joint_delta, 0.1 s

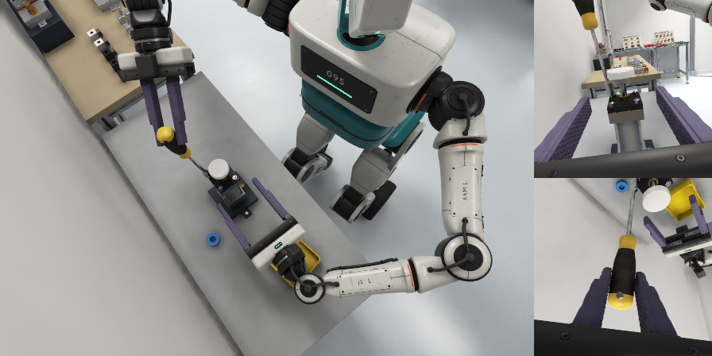R joints 135 57 -99 106 -64 62 20, 499 -142 344, 53 54 -65, -61 78 15, 33. L joints 79 40 -91 82 -2 59 -100, 475 -17 171, -20 -98 0, -98 20 1, 90. Torso joints 244. Base. Camera 592 265 961, -23 -31 -92, -66 75 -9

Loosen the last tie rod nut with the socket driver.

R501500500509498498509468
